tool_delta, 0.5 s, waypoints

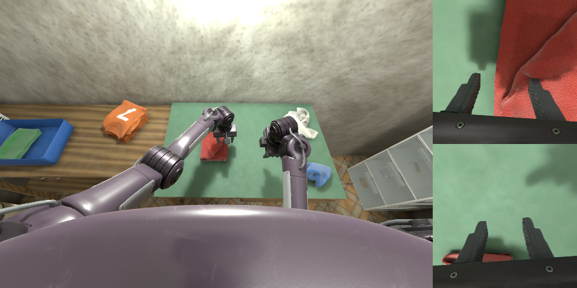R 213 627 326, 0 99 14, 1 14 -99, 44. L 46 736 441, 6 100 2, -100 6 0, 60. Base. Head 0 60. Camera 779, 0 87 50, 100 0 0

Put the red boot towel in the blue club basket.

R500500500500500500500 L497505479502501500500 B500500500 E500500
